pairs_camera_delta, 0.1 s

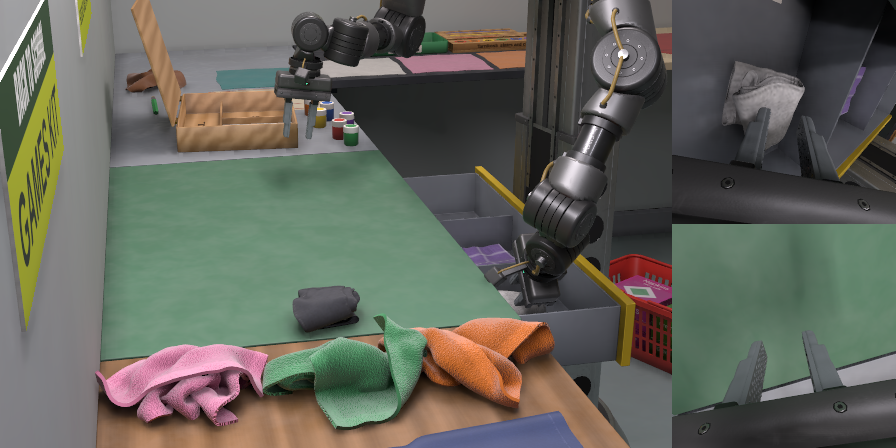R -79 -191 2149, -12 94 31, -98 -6 -21, 36. L 310 112 1750, -11 40 91, -13 -92 38, 28. Base. Camera 1437, -1 -94 -34

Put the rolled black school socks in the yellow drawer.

R: position x=+0 y=+0 z=+0 | L: position x=+0 y=-10 z=-8 rotation rx=-6.6 ry=+0.1 rz=-0.9 grip=+3 | base forward=+0 left=+0 turn_left=+0.0
